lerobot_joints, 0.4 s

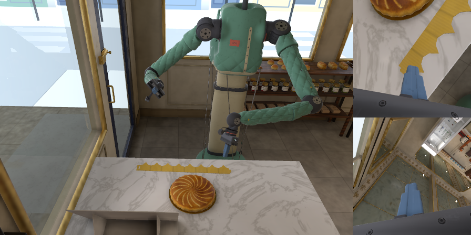R joints -10 47 9 123 -45 -10 42, 713 -490 442, 94 13 32, 16 66 -73, 0. L joints 53 23 -80 97 32 -72 12, 767 -81 90, 45 -16 -88, -82 -46 -34, 0. Torso joints 927. Base. Camera 1921 -240 1083, -83 -9 -55, -12 99 1
{"right_j1.pos": -9.9, "right_j2.pos": 46.8, "right_j3.pos": 8.6, "right_j4.pos": 122.6, "right_j5.pos": -45.3, "right_j6.pos": -10.5, "right_j7.pos": 41.9, "right_grip.pos": 0, "left_j1.pos": 52.8, "left_j2.pos": 23.0, "left_j3.pos": -80.2, "left_j4.pos": 97.4, "left_j5.pos": 31.8, "left_j6.pos": -71.6, "left_j7.pos": 11.8, "left_grip.pos": 0, "t1.pos": 926.9, "forward.pos": 0.0, "left.pos": 0.0, "turn_left.pos": 0.0}

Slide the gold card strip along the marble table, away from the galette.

{"right_j1.pos": -2.8, "right_j2.pos": 63.4, "right_j3.pos": -12.0, "right_j4.pos": 116.7, "right_j5.pos": -36.8, "right_j6.pos": -22.4, "right_j7.pos": 36.8, "right_grip.pos": 0, "left_j1.pos": 54.1, "left_j2.pos": 21.8, "left_j3.pos": -84.0, "left_j4.pos": 95.3, "left_j5.pos": 25.2, "left_j6.pos": -72.4, "left_j7.pos": 9.6, "left_grip.pos": 0, "t1.pos": 927.0, "forward.pos": 0.0, "left.pos": 0.0, "turn_left.pos": 0.0}
